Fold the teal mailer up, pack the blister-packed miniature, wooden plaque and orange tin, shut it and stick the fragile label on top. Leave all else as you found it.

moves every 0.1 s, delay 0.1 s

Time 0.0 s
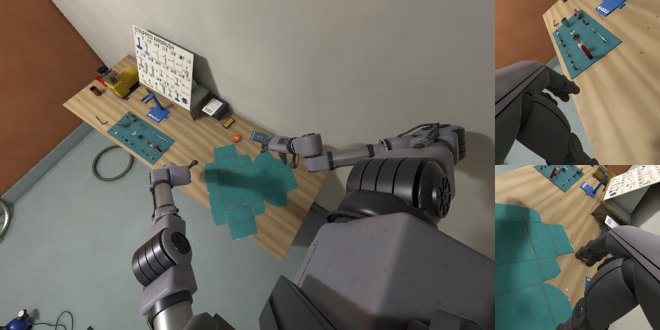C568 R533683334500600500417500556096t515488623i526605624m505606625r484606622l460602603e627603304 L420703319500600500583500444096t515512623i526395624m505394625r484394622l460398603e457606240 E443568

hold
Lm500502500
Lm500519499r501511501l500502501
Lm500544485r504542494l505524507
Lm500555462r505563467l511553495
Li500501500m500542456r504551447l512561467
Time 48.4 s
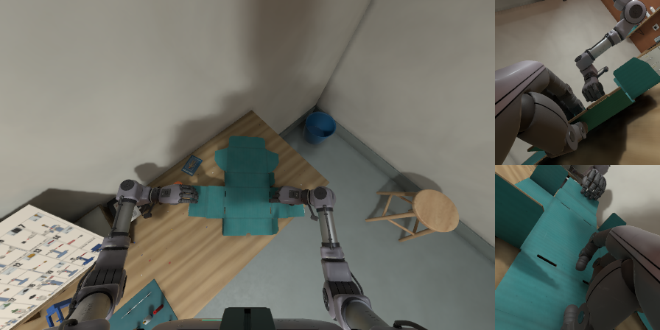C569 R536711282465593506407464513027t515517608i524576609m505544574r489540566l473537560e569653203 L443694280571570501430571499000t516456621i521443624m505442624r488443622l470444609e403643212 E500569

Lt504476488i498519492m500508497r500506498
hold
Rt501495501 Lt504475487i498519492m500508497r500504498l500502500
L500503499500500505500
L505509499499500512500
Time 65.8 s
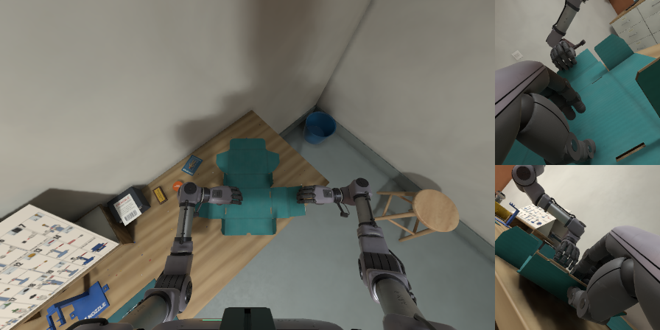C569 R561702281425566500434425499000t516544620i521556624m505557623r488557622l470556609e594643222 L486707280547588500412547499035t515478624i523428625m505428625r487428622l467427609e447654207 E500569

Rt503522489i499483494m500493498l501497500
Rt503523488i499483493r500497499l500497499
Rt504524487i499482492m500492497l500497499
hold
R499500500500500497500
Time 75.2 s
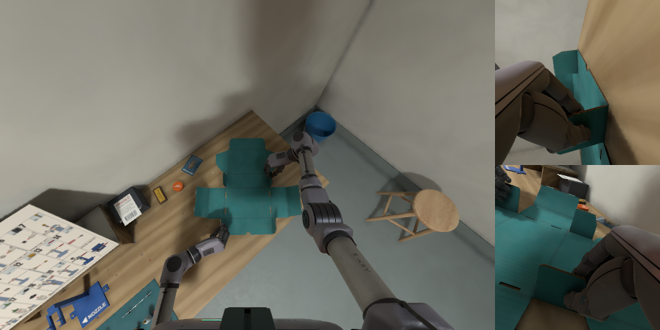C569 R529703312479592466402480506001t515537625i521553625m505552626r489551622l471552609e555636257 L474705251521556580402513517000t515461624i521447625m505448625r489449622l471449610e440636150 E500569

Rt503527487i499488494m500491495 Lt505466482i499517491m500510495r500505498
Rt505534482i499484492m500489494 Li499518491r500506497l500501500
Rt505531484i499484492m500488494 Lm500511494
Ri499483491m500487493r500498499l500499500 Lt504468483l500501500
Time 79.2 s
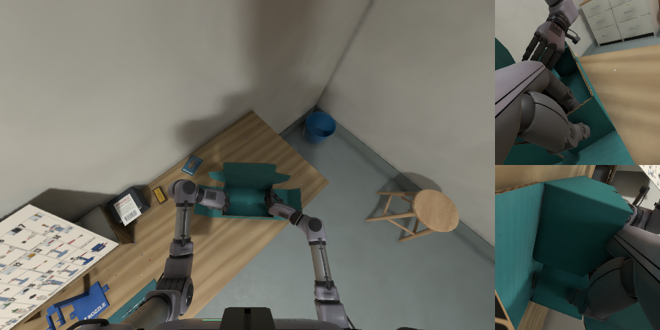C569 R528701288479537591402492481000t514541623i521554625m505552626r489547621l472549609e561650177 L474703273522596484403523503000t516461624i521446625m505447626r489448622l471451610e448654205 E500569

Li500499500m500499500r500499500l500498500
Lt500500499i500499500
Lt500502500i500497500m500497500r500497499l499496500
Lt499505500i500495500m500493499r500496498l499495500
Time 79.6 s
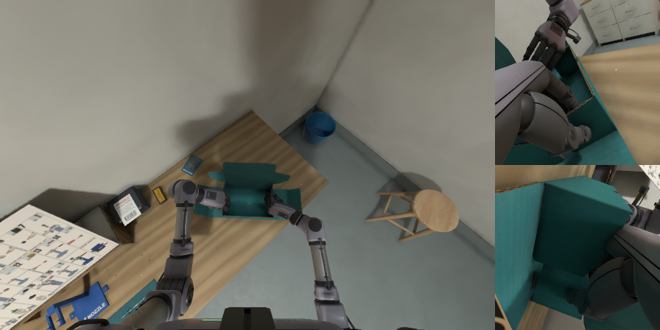C569 R528701288479537591402492481000t514541623i521554625m505552626r489547621l472549609e561650176 L474703273522596485403523503003t516463624i521444625m505446626r489446622l471449610e448654205 E500569

Lt499506500r499492499l498492500
Lt499503501m500496500r499494500l499495500
L499498499t499502501i500498501m500498501r500496501l499495500
R499506499502499500500 L499486499i500497500m500498500r500498500l499494500
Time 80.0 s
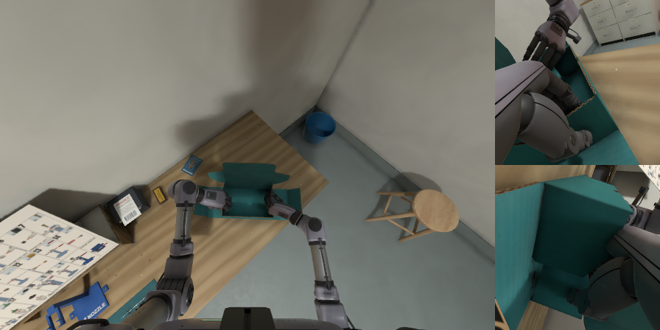C569 R528701288479537591402492481000t515541623i521554625m505552626r489547621l472549609e561650177 L474702273522596485403523502014t515468625i522439625m505439626r488438622l469441609e448654205 E500569

L498474500t500501500
R499506499501499500500 L491472503502500498500t500503500i500496500m500496500r500496500l499494500
L483476505505500496500t500501500i500499501m500499500r500499500l500499500
Rt505529485 L475486506507500494500t500504500i500496501m500497500r500496500l499497500
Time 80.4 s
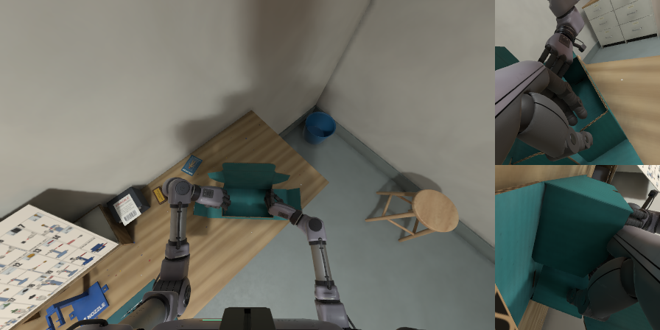C569 R528701288479537590402492480000t514541622i521554625m505552626r489547621l472549609e561650177 L471692274525596489403525503019t515470625i522436625m505436625r488436622l468435610e442654204 E500569

L470493508508500492500t500501500i500499500m500499500r500499500l500499500
L467497509509499491500t500505500i500496500m500496500r500496500l499496500
L467498509509499491500t500501500i500500499m500499500r500500501l500499500
L467498509509499491500t500504500i500497500m500497500r500497500l499497500
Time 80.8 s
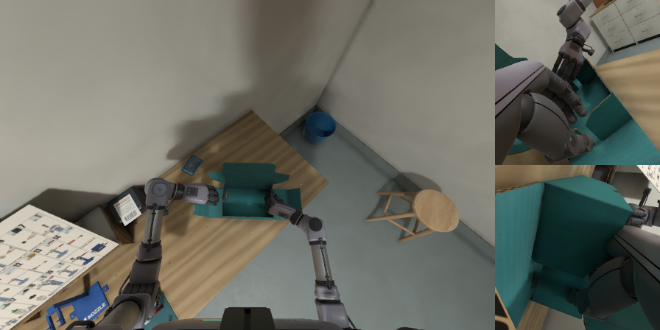C569 R528701288478537590402492480000t514541623i521554625m505552626r489547621l472549609e561650177 L457689279538593502408537507025t515473625i522434625m505433625r487433622l468432610e419650203 E500569

L468498510509500492500t500501500i500499500m500499500r500499500l500499500
L471500508508500492500t500504500i500496500m500496500r500496500l499496500
L476503507506500492500t500501500i500499500m500499500r500499500l500499500
L482508504504500494500t500504500i500496500m500496500r500496500l499496500
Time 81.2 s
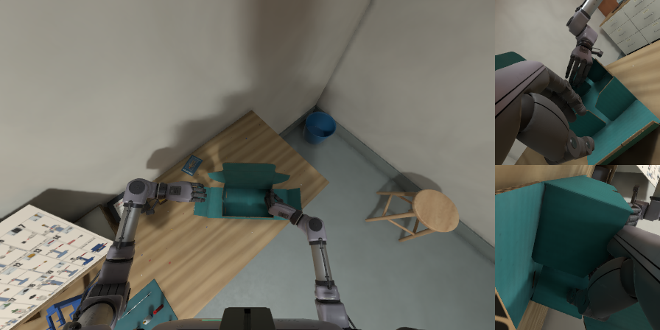C569 R528701288478537590402492480000t514541623i521554625m505552626r489547621l472549609e561650177 L446690283548587512413547512030t515476625i522431625m505431625r487430622l467430610e404644204 E500569

L488512502502500495500t500501500i500499500m500499500r500499500l500499500
L494515499501500496500t500504500i500496500m500496500r500496500l499496500
L498516499500501496500t500501500i500499500m500499500r500499500l500499500
L504517499500501497500t500504500i500496500m500496500r500496500l499497500
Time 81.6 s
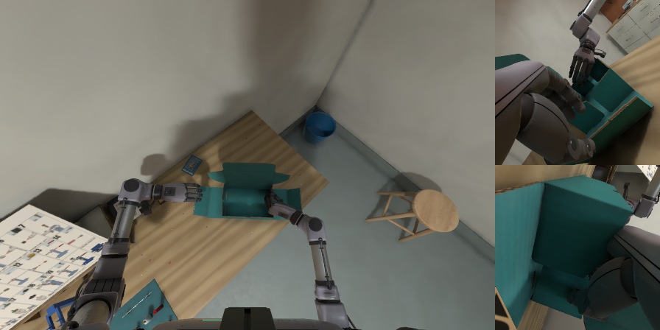C569 R528701288479537590402492480000t514541623i521554625m505552626r489547621l472549609e561650177 L444695283553584513415552513036t515478625i523428625m505427625r487427622l466426610e404644207 E500569

L509517499500501497500t500501500i500499500m500499500r500499500l500499500
Rm500487493r500499500 L514517498499500497500t500504500i500496500m500496500r500496500l499497500
L517516498499500498500t500501500i500499500m500499500r500499500l500499500
L521513498500501498500t500504500i500496500m500496500r500496500l499496500
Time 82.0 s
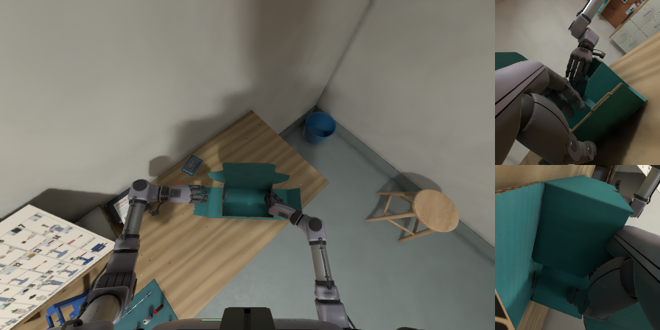C569 R528701288479537590402492480000t514541623i521554625m505552626r489547622l472549609e561650177 L450702283557581512418556513042t515481625i523425625m505424625r487424622l466424610e411647210 E500569

L521508498500501497500t500507500i501494500m500494500r499494500l499494500
L513504499t500510500i501491500m500491500r499491500l498491500
L504501499t501512500i501489500m500490500r499490500l498493500
Lt501509500m500492500r499492500
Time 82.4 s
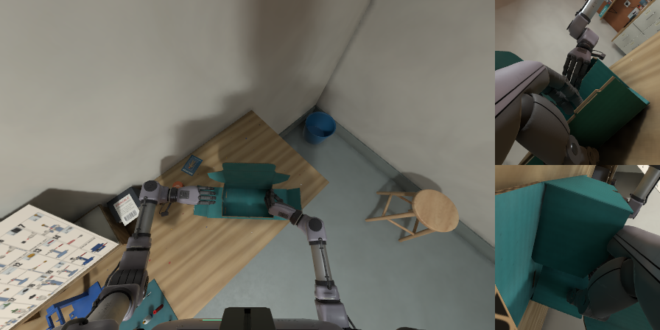C569 R528701288479537590402492480000t514541623i521554625m505552626r489547622l472549609e561650177 L456704282559580511420558513064t515493625i524414625m505414625r486414622l464415610e416649210 E500569

hold
Lt500502500l500499500
Li500499500
L498500499l500499500
Ll500498500
Ll499498499
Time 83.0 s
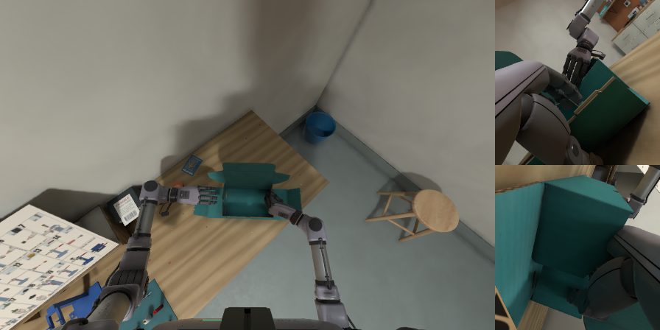C569 R528701288478537590402492480000t514541623i521554625m505552626r489547622l472549609e561650177 L456704282559580511420558513070t515496625i524411625m505411625r485411622l464413610e416649210 E500569

hold
hold
L506499497500500494500t500504500i500496500m500495500r500495500l499493498
L511497495500501489500t500502500i500497500m500497500r500497500l499494498
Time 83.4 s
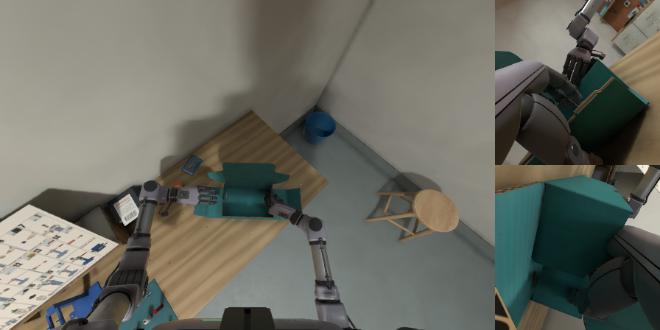C569 R528701288478537590402492480000t514541623i521554625m505552626r489547622l472549609e561650177 L457704282562578512421560514072t515497625i524410625m505410625r485410622l464413610e416649210 E500569

L511497496500501489500t500505500i500495500m500495500r500495500l499493498
L507496498500501492500i500498500m500498500r500498500
L507491498t500506500i500495500m500495500r500495500l499495498
L510485498499500498500i500498500m500497500r500498500
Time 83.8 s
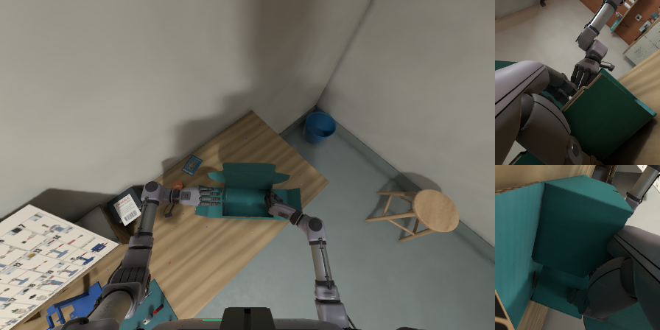C569 R528701288479537590402492480000t514541623i521554625m505552626r489547622l472549609e561650177 L460702281570570511429569515083t515503624i525406625m505406625r485406622l462407608e417649211 E500569

L513481498499500497500t500504500i500495500m500495500r500495500l499496498
L515480499500501495500t501499501
L516480499500502492500t501498501i501494500m500494500r499494500l499496498
L517482499500502489500t500492503i500497500m500496500
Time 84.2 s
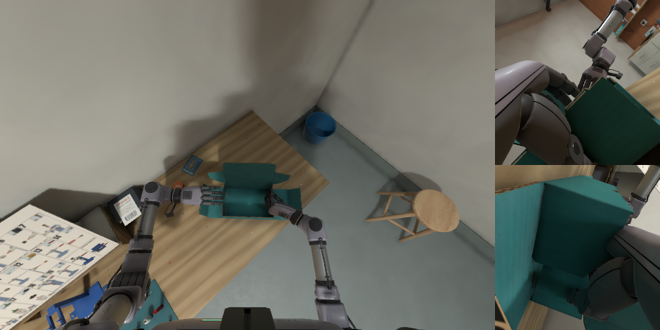C569 R528701288479537590402492480000t514541623i521554625m505552626r489547622l472549609e561650177 L466693280574567510433573515096t515520620i525399625m505400626r484400622l461402605e418649208 E500569

L517484499500502486500t500487505
L517487498499502486500t500489504i500502500m500501499r500501500l500499499
L516490498499502487500t501486505i500504501m500502500r500505500l500502501
L512491499500502489500t500490503l501504502
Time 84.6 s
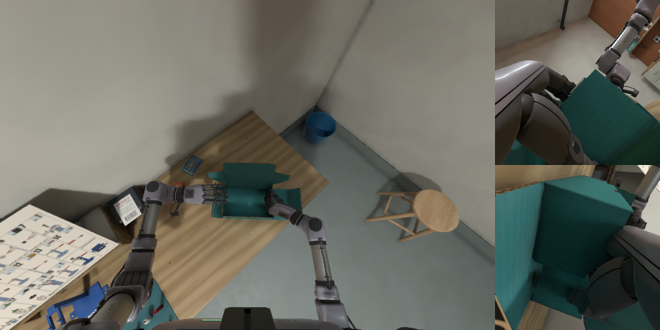C569 R528701288479537590402492480000t514541623i521554625m505552626r489547622l472549609e561650177 L473686280585553507447583516096t515512623i525400626m505399625r484399622l461401604e421650210 E500569

L510494499500502491500t501489503i500505500m500504500r501506500l501505503
L507497499499502492500i500504500r500505500l501505502
L502505500497502491500i500503500m500503500
L498511501496501491500t500494501i500502500m500502500
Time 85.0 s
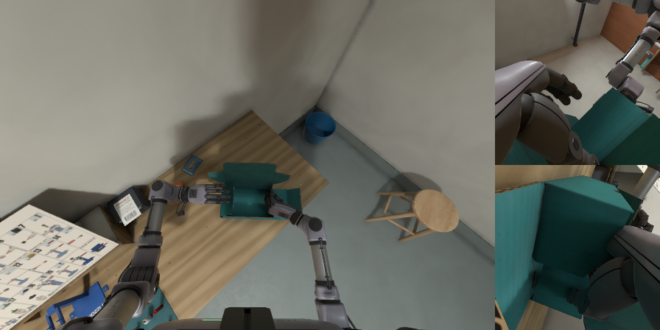C569 R528700288479537590402492480000t514541623i521554625m505552626r489547622l472549609e561650177 L476684280590543505457589516087t515505625i525405626m505402625r485405622l462408608e424651214 E500569

L498512500t500494501i500503500m500502500
L500512499t500493501i500503500m500502500r500502500l500498500
L500511499t501493501i500503500m500503500
Rt506529486i499482492m500487492r500498499 L501510500t501493500i500503500m500503500r500503500l500499500
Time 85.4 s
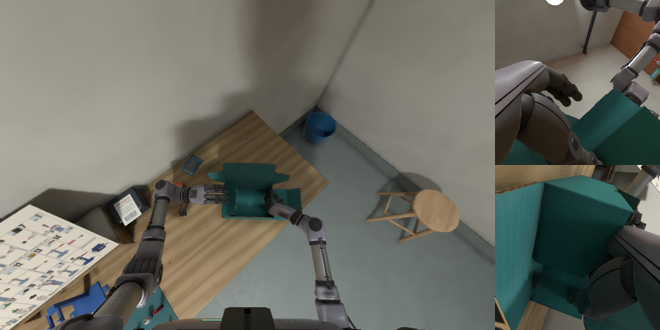C569 R528701288479537590402492480000t514541623i521554625m505552626r489547622l472549609e561650177 L475689280593537503462592514077t514498626i525408626m505404625r485407622l463409609e425650219 E500569

L502509499t501493500i500504500m500503500l500501500
L502508499500500501500t501493500i500504500m500503500r500503500l500502501
L503507499500500502500t501493500i500506500m500505500r500504500l501503501
L504507499499500502500t502493499i500506500m500505500r500504500l500502500
